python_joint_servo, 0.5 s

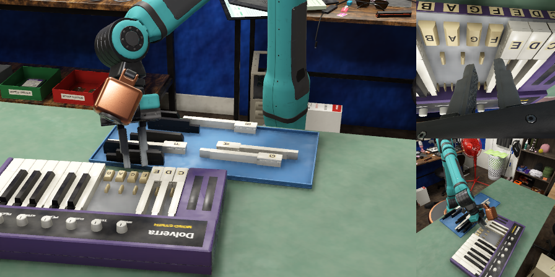R joints 21 -2 110 30 56 -68, 683 -134 70, 44 28 -85, -56 83 -1, 21. Camera 1556 345 660, -82 -31 -48, -35 94 -1
arm.servo_j([0.361, -0.039, 1.918, 0.528, 0.983, -1.188])
arm.gripper.move(0.021)

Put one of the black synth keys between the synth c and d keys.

arm.servo_j([0.530, 0.058, 1.809, 0.507, 1.480, -2.007])
